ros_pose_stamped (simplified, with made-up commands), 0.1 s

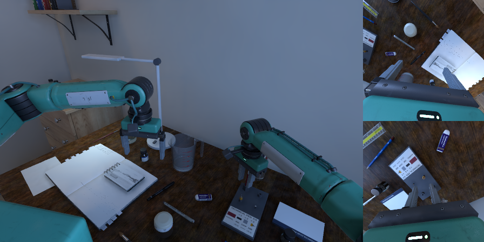R 565 -438 125, 1 -1 -100, 76 65 0, 31. L 492 -96 251, 0 0 -100, 0 100 0, 110. Base. Camera 11 -314 650, 86 17 -48, 20 -98 1
right_pose: {position: {x: 0.5648, y: -0.4376, z: 0.1253}, orientation: {x: 0.418, y: 0.908, z: -0.002, w: 0.005}}
right_gripper: {position: 0.0305}
left_pose: {position: {x: 0.4918, y: -0.0960, z: 0.2508}, orientation: {x: 0.000, y: -1.000, z: -0.001, w: 0.001}}
left_gripper: {position: 0.1100}
base: {forward: 0.0000, left: 0.0000, turn_left: 0.000}

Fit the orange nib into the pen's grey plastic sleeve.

right_pose: {position: {x: 0.5652, y: -0.4377, z: 0.1090}, orientation: {x: 0.350, y: 0.937, z: -0.001, w: 0.004}}
left_pose: {position: {x: 0.4918, y: -0.0959, z: 0.2506}, orientation: {x: 0.000, y: -1.000, z: -0.001, w: 0.001}}
